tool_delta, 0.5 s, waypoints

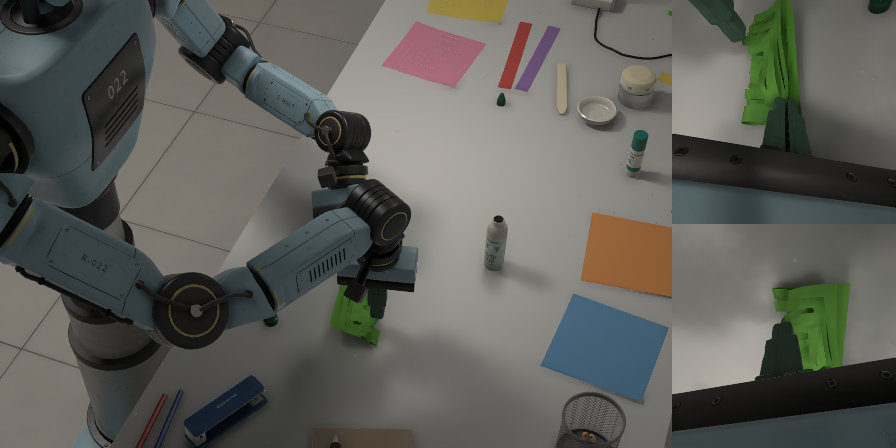R 27 1282 1029, 0 100 0, -99 0 16, 0. L -7 1305 1140, 7 64 -76, -83 46 32, 1. Camera 1324, -2 73 68, 100 3 0

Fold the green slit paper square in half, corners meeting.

R500499530 L498502502499499500499
